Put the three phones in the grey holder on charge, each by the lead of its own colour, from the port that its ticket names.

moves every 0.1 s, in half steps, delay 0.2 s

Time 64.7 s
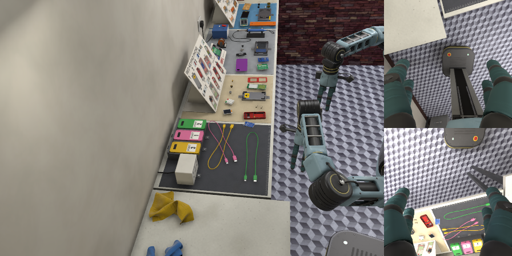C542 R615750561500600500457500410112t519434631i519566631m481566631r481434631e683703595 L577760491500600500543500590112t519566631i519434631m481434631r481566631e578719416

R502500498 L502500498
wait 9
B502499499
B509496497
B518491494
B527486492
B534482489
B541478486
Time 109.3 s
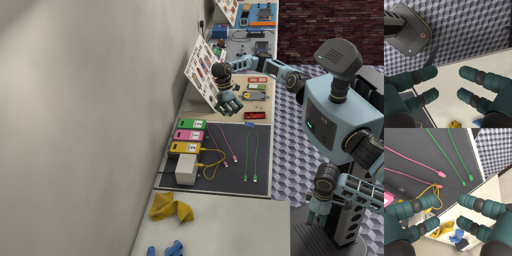C542 R514779573514592463572465441023t519480609i519519609m481519609r481481609e557753645 L581782435500600500457500410026t519521609i519479609m481479609r481521609e650746408

R508570391489428524500e436502446
R513568400494428527500e437492442
R512568413500428529500e440476445
R511566429504432529500e445466448
R507564446510434531500e449454449
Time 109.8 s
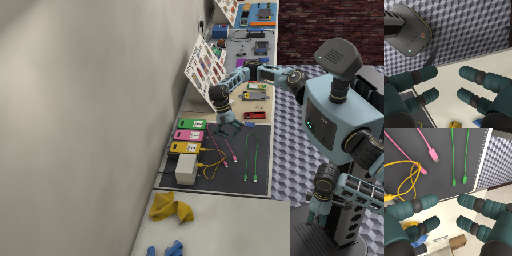C542 R514793552521590462595472484023t519480609i519519609m481519609r481481609e545757635 L581782435500600500457500410026t519521609i519479609m481479609r481521609e650745408

R501560465512438529500e457450452
R495554483516442530500e463448453
R490550498517448528500e472448459 Le498496500
R484544509517454526500e479446465
R480538518518462522500e484450470
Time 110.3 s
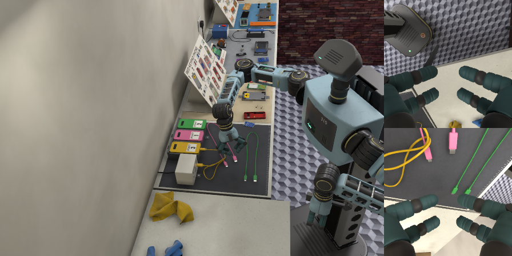C542 R515806541517595475596490526023t519480609i519519609m481519609r481481609e535749625 L581782435500600500457500410026t519521609i519479609m481479609r481521609e650746408

R479530522516468520500e487456473
R481522525515474515500e492464480
R483514521514480513500e493470482
R489510516510486510500e496480489
R492504511e498484491
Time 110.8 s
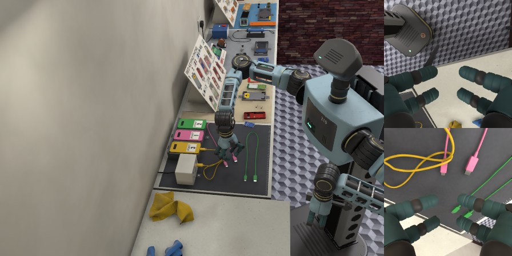C542 R511813544508599489587499550023t519480609i519519609m481519609r481481609e532740619 L581782435500600500457500410026t519521609i519479609m481479609r481521609e650746408

Re499492496
hold
R502500502
hold
hold
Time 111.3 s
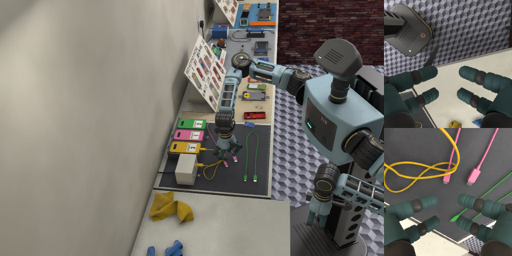C542 R509814546504600494584500555023t519480609i519519609m481519609r481481609e532737618 L581782435500600500457500410026t519521609i519479609m481479609r481521609e650746408

R502514498t500501500
R501530494
R502550492500504500500
R500562492
R499568496500506500500
R500566500
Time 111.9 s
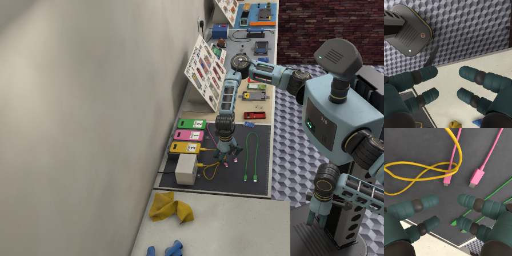C542 R509819545504600494584500554022t519481609i519519609m481519609r481481609e531738616 L581782435500600500457500410026t519521609i519479609m481479609r481521609e650746408

R499558504
R499548506
R499538506
R501528504
R502516502
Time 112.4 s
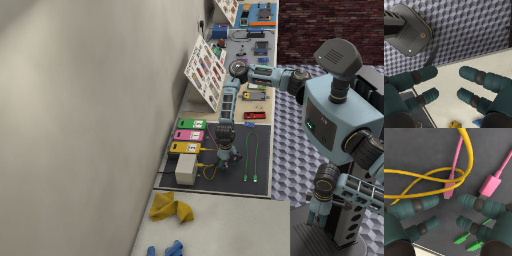C542 R508830545504600495585499552022t519481609i519519609m481519609r481481609e529743613 L581782435500600500457500410026t519521609i519479609m481479609r481521609e650746408

hold
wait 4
R502504502t500499501
R502508502
R502512502
R502500502i500500501
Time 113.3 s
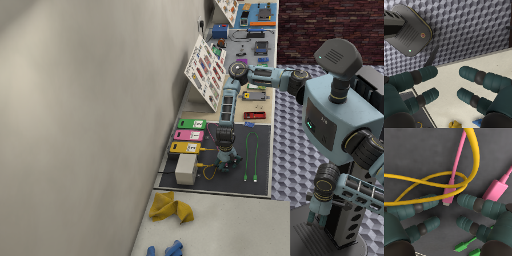C542 R508834545504600495585500552022t519481609i519519609m481519609r481481609e529745613 L581782435500600500457500410026t519521609i519479609m481479609r481521609e650746408

hold
hold
hold
Ri500500501
Rt500499501
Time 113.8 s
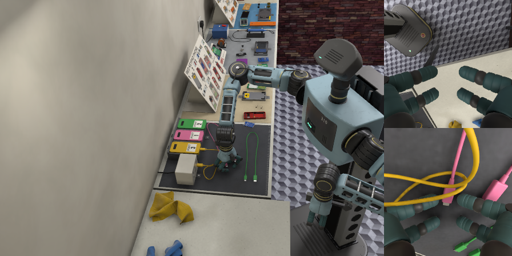C542 R508834545503600495585500552022t519481609i519519609m481519609r481481609e529745613 L581782435500600500457500410026t519521609i519479609m481479609r481521609e650746408

R500500502i500500501
R497498505498506500500
R494498509498514500500i500500501
R496500509498514500500
R498506508t500505500i500495500m500495500r500505500
hold
R502506502500502500500t500505500i500495500m500495500r500505500
R500506502t500505500i500495500m500495500r500505500
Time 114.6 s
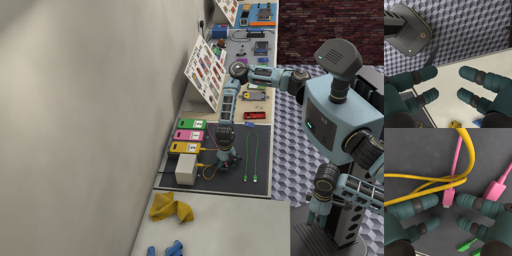C542 R507833546503600494588500547020t519481609i519518609m481519609r481481609e529745614 L581782435500600500457500410026t519521609i519479609m481479609r481521609e650746408

Rt500505500i500495500m500495500r500505500
Rt500499500i500501500m500495500r500505500
Ri500501500m500495500r500505500
Rm500495500r500505500
R502504502t500499501m500495500r500505500
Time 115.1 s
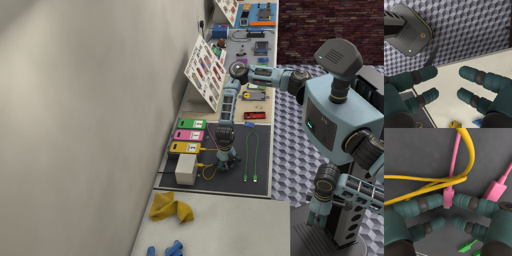C542 R507834546503600494589500546009t519487609i519513609m481511609r481489609e529745614 L581782435500600500457500410026t519521609i519479609m481479609r481521609e650746408

Rm500495500r500505500
Rm500495500r500505500
Rm500494499r500506499
Rm500496499r500504499
Rt500502500i500497499m500495496r500505496
Rt500504498i500493497m500492493r500508493
Rt500506496i500490494m500489490r500511490
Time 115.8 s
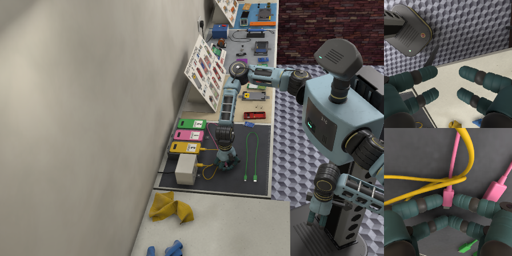C542 R507834546503600494589500546011t519486608i519514608m481506611r481494611e529745614 L581782435500600500457500410026t519521609i519479609m481479609r481521609e650746408

hold
Ri500492495
Rm500490492
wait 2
R505496495
R509492488
R514490474500502500500
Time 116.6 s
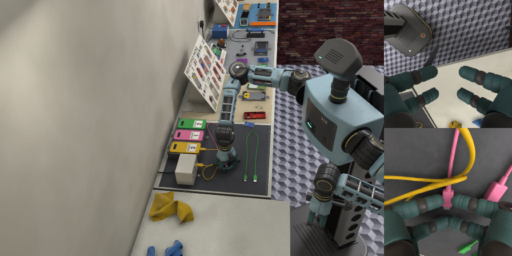C542 R507834546503600494589500546008t519488607i519511607m481505610r481495610e529745614 L581782435500600500457500410026t519521609i519479609m481479609r481521609e650746408

R518492461500504500500
R524494452500506500500
R527498446
R528498445500506500500
R525498448
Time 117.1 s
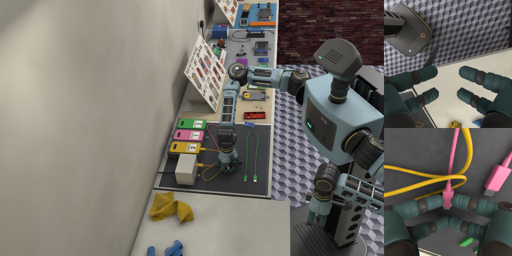C542 R510833541503600494589500545008t519488607i519511607m481505610r481495610e528745610 L581782435500600500457500410026t519521609i519479609m481479609r481521609e650746408

R521498457498504500500
R517500469t500504498i500494497m500492494r500508494
R510500482t500501499i500498499m500497498r500503498
R506500491500502500500t500499500i500501500m500501500r500499500
R503500496t500497500i500503500m500503500r500497500
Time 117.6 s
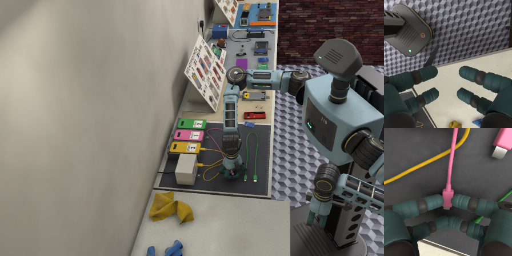C542 R514833532503600494591500542008t519487607i519511608m481505610r481495610e526746603 L581782435500600500457500410026t519521609i519479609m481479609r481521609e650746408

Rt500495500i500505500m500505500r500495500
Rt500491500i500508500m500512499r500488499
Rt500495501i500505501
Rt500499501
R502498502t500502501
